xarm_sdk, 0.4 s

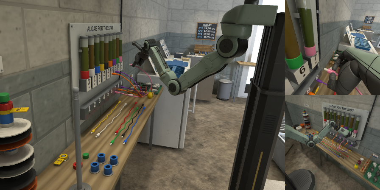R 686 -433 1070, 51 0 -86, 8 -100 5, 0, tips 23 46 128, 24 73 130, 8 54 75, -14 51 67. Camera 252 1183 1400, 20 -93 -31, -97 -23 5
arm.set_servo_cartesian([685.9, -433.1, 1069.9, 176.5, -30.4, 6.5])
arm.set_gripper_position(0)
arm.move_thumb(22.8, 45.8, 128.3)
arm.move_index(24.3, 73.4, 130.4)
arm.move_middle(8.2, 53.9, 75.5)
arm.move_ring(-13.9, 51.5, 67.3)

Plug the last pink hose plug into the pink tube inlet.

arm.set_servo_cartesian([722.1, -478.3, 1037.6, 176.7, -27.1, -2.8])
arm.move_thumb(23.7, 54.6, 123.3)
arm.move_index(25.8, 64.4, 126.3)
arm.move_middle(8.3, 53.5, 75.7)
arm.move_ring(-13.9, 51.5, 67.2)
